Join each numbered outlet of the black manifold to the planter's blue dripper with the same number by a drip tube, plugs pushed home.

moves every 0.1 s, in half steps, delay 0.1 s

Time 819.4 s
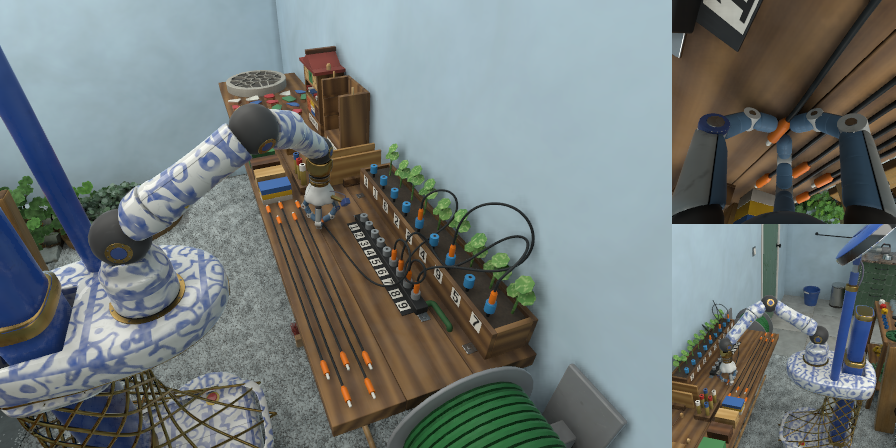C537 R479688497495600503411497454016t500483633i513508633m486509633e456581432

Rt500506496i495497495m506496495
Rt500504498i496497497m504497498
R500500500
R500502500m502498499
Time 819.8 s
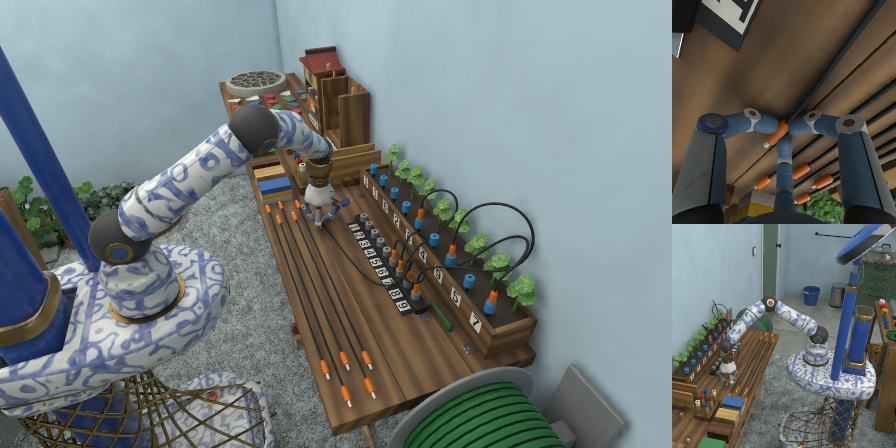C537 R479688497495600503411497454012t500484632i511507631m489507630e456581432

Rt500504499
R500504500
Rt500504498m503497498
R498502499t500505498i496496497
Ri495495497m504496498
hold
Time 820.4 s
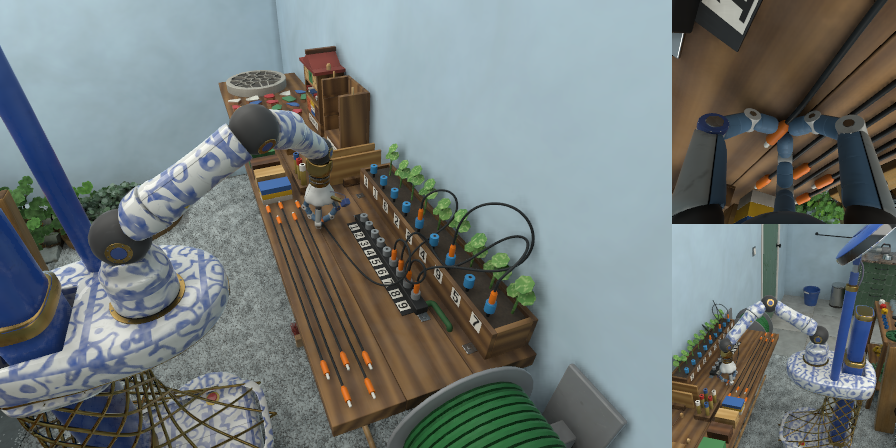C537 R479688497495600503411497454011t500484632i510507631m490507631e456581432

hold
R500488500t500512494i487491490m511492491
R502470501500498500500t500519487i479486479m520487480
R503448499502490496500t500525480i474483469m525484471
R504430500503480490500t500523482i477483473m522484475
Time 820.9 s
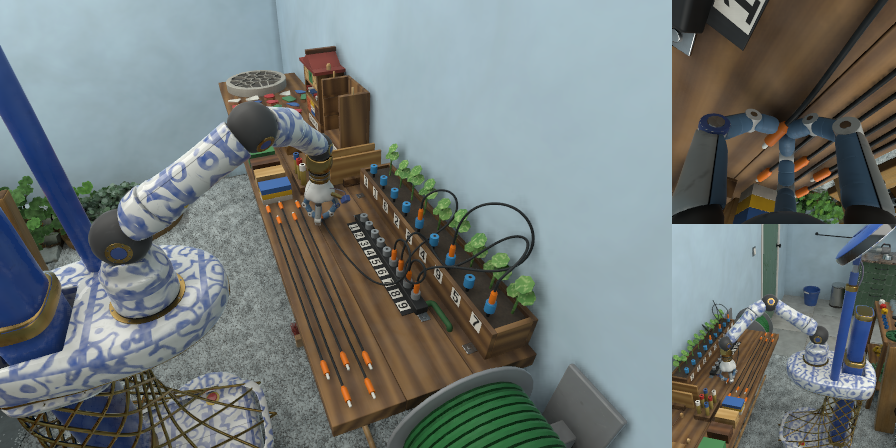C537 R479684497495600503412497453007t500485631i507507630m494508630e456580432

R506408501501468485500t500520486i480485479m518485480
R506390501498458481500t500517489i482486482m516486483
R515378501494452480500t500519487i480485480m517485481
R524374500491450478500t500521484i478483475m520484476
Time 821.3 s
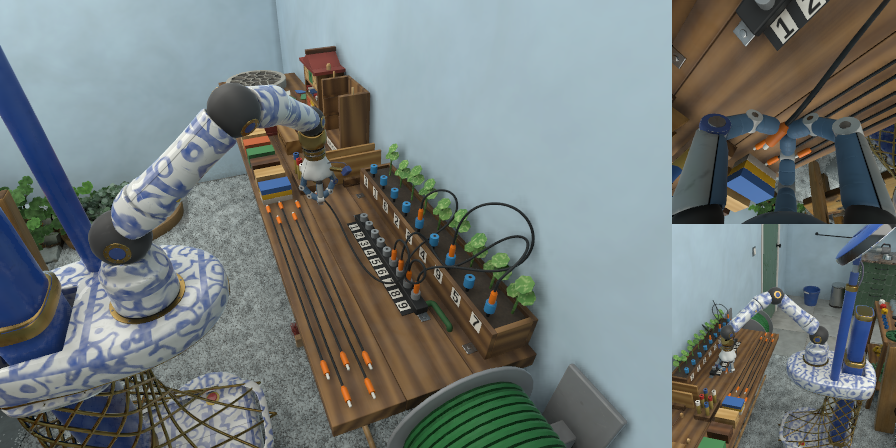C537 R481664497506600503427507432006t500486631i507508631m495508630e450569427

R534378503485450480500t500524482i476482472m522483473
R546382502479450479500t500524480i475482469m523482470
R556388503475452477500
R563392503470454475500
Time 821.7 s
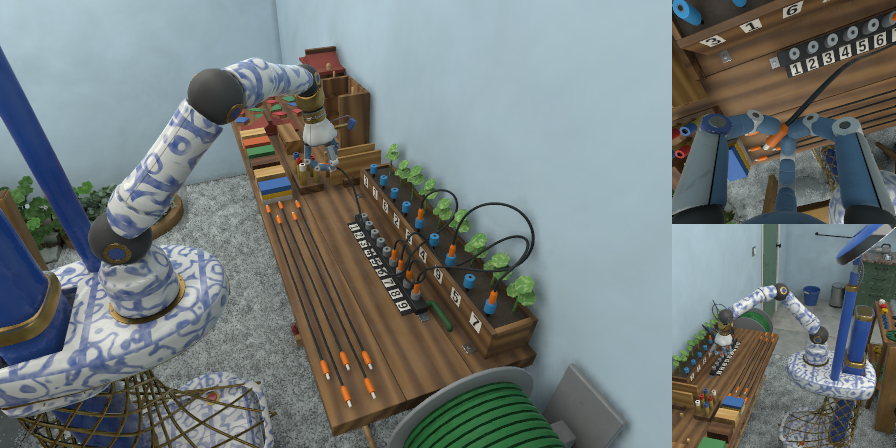C537 R490638497522598497457507410006t500487631i507508631m495508630e443563426

R566398505466458473500
R568402506466464470500
R568402506465468467500
R569400504465470463500
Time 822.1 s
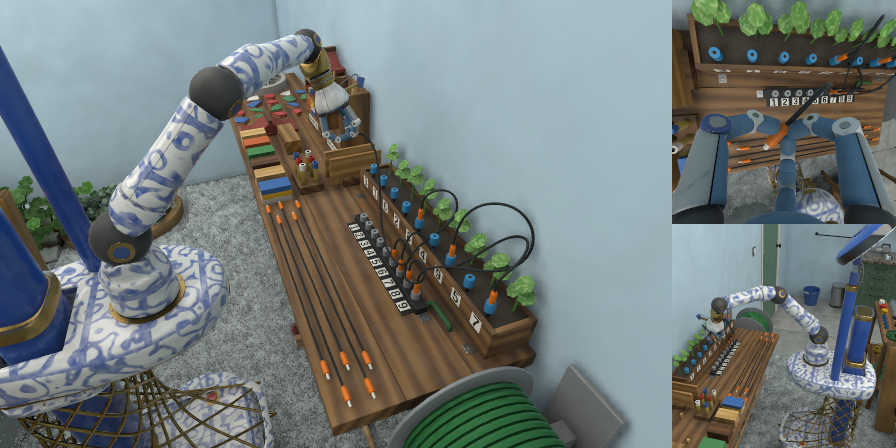C537 R504616498542589485485490402006t500487631i507508631m495508630e441564434

R571400505467472458500
R576412503471474455500
R580464499477480460500
R580528494485486466500
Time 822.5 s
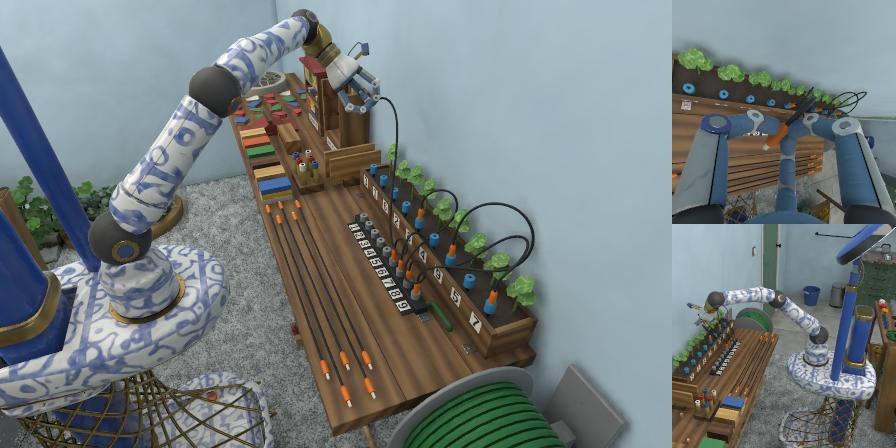C537 R520596498568570478499471404006t500487631i507508631m495508630e438566442

R562580492491488467500
R536608490495486464500
R520610490503480457500
R516602490511476454500
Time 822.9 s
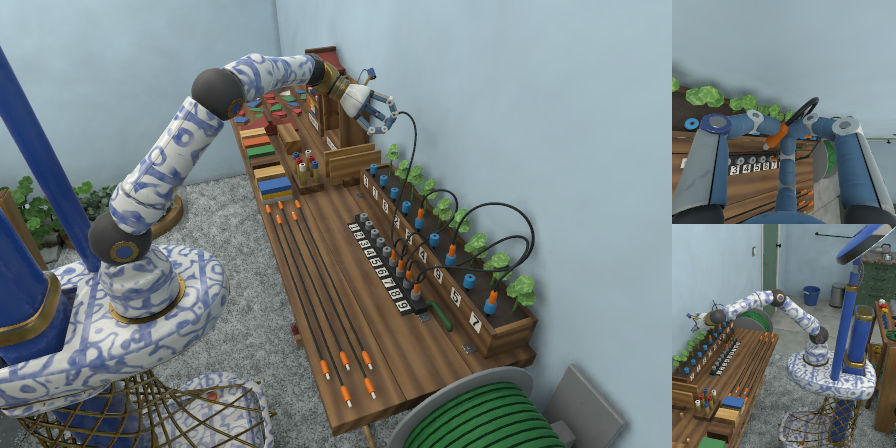C537 R531612497585549481499465406006t500487631i507508631m495508630e440566439

R514596489519472456500
R513592491526468459500t500523482i475482472m522482473
R513588495533464467500t500520485i479484477m519484478e544534483
R512582497534462474500t500521484i477483475m520483476
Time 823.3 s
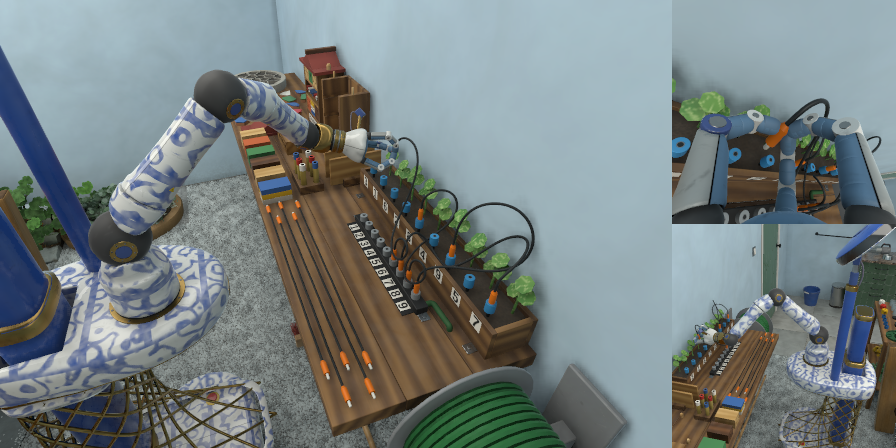C537 R535631495598521506510479403006t500487631i507508631m495508631e442566437

R512572499532464480500t500523481i475481470m522482471
R508562502525470485500t500524480i474481469m523481470
R506546501515482492500
R504530500
